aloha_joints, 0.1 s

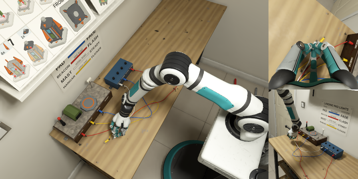R joints -10 61 94 -110 -36 152, 601 232 65, 6 57 -82, 91 -36 -18, 7, tips 0 -12 146, 11 -4 146, 7 9 146, -6 11 146, -12 -6 146. Torso joints 872. Base. Camera 265 502 1190, 31 -44 -84, -85 -52 -4
[-0.168, 1.067, 1.646, -1.923, -0.624, 2.652, 0.05, 0.000, -0.012, 0.146, 0.011, -0.004, 0.146, 0.007, 0.009, 0.146, -0.006, 0.011, 0.146, -0.012, -0.006, 0.146, 0.872, 0.000, 0.000, 0.000]

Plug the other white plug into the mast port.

[-0.139, 1.017, 1.716, -1.774, -0.601, 2.672, 0.00, 0.000, -0.009, 0.144, 0.006, -0.001, 0.143, 0.004, 0.006, 0.143, -0.004, 0.005, 0.144, -0.007, -0.002, 0.143, 0.872, 0.000, 0.000, 0.000]
